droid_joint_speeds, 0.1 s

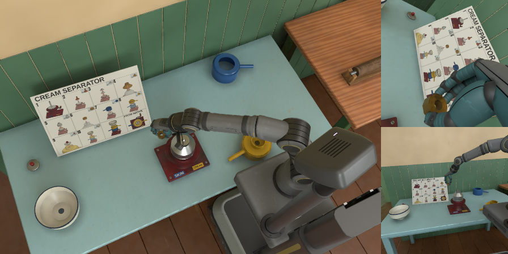R joints -61 18 -10 92 -6 34 14, 387 407 979, 1 0 -100, 75 66 0, 23, tips 13 20 104, 18 55 106, 4 55 105. Torso joints 481. Base. Camera -139 610 2266, 36 -22 -91, -42 -90 5

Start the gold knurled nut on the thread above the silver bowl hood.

[-0.44, -0.10, -0.37, 0.28, -0.62, 0.09, 1.17, 0.90, 0.000, 0.000, 0.000, 0.000, 0.000, 0.000, 0.000, 0.000, 0.000, 0.000, 0.000, 0.000, 0.00]
